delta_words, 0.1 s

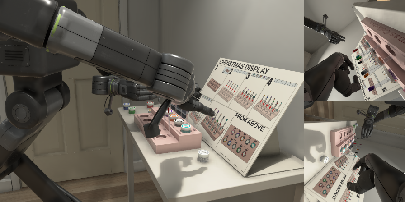R 126 190 611, 77 50 40, -47 0 88, 25, tips 15 19 125, 15 75 126, 6 43 74, -10 40 66, -21 39 59. L 19 218 897, 97 4 23, -23 3 97, 9, tips 18 -30 106, 18 -64 107, 6 -43 73, -10 -40 65, -21 -39 59. Base. Camera 367, 0 26 96, 100 0 0

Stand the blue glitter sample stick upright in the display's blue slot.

R right 0 tipaway 0 open 1t500500500i500500500m500500500r500500500l500500500 L right 30 up 20 away 13 tipnear 2 tipleft 7 close 1t500500500i500500500m500500500r500500500l500500500 B500500500
